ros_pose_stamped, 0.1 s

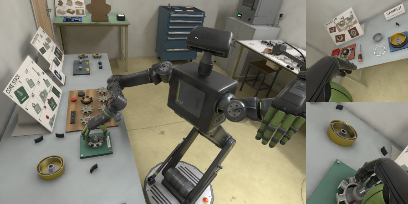R 500 -208 37, 11 6 -99, 91 -41 8, 63, tips 15 7 124, 21 83 125, 4 88 125, -13 82 122, -28 82 109. L 281 404 438, 0 0 -100, -100 0 0, 96, tips 15 12 123, 21 -106 124, 4 -106 125, -13 -107 122, -28 -104 102. Base. Camera 804 495 774, -57 -60 -56, -76 65 7
right_pose: {position: {x: 0.5001, y: -0.2078, z: 0.0366}, orientation: {x: 0.838, y: 0.542, z: 0.065, w: 0.004}}
right_gripper: {position: 0.0633}
right_thumb: {thumb_x: 0.0154, thumb_y: 0.0074, thumb_z: 0.1245}
right_index: {index_x: 0.0210, index_y: 0.0830, index_z: 0.1254}
right_middle: {middle_x: 0.0041, middle_y: 0.0883, middle_z: 0.1251}
right_ring: {ring_x: -0.0127, ring_y: 0.0817, ring_z: 0.1218}
right_little: {little_x: -0.0276, little_y: 0.0817, little_z: 0.1089}
left_pose: {position: {x: 0.2815, y: 0.4039, z: 0.4378}, orientation: {x: 0.707, y: -0.707, z: 0.000, w: 0.000}}
left_gripper: {position: 0.0960}
left_thumb: {thumb_x: 0.0150, thumb_y: 0.0120, thumb_z: 0.1231}
left_index: {index_x: 0.0211, index_y: -0.1056, index_z: 0.1242}
left_middle: {middle_x: 0.0040, middle_y: -0.1062, middle_z: 0.1253}
left_ring: {ring_x: -0.0126, ring_y: -0.1069, ring_z: 0.1215}
left_little: {little_x: -0.0282, little_y: -0.1044, little_z: 0.1022}
base: {forward: 0.0000, left: 0.0000, turn_left: 0.000}

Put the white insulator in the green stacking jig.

right_pose: {position: {x: 0.5003, y: -0.2079, z: 0.0360}, orientation: {x: 0.822, y: 0.567, z: 0.052, w: -0.007}}
right_gripper: {position: 0.0479}
right_thumb: {thumb_x: 0.0148, thumb_y: 0.0108, thumb_z: 0.1245}
right_index: {index_x: 0.0212, index_y: 0.0825, index_z: 0.1254}
right_middle: {middle_x: 0.0039, middle_y: 0.0847, middle_z: 0.1254}
right_ring: {ring_x: -0.0128, ring_y: 0.0815, ring_z: 0.1218}
right_little: {little_x: -0.0275, little_y: 0.0816, little_z: 0.1089}
left_pose: {position: {x: 0.2817, y: 0.4038, z: 0.4378}, orientation: {x: 0.707, y: -0.707, z: 0.000, w: 0.000}}
base: {forward: 0.0000, left: 0.0001, turn_left: 0.000}
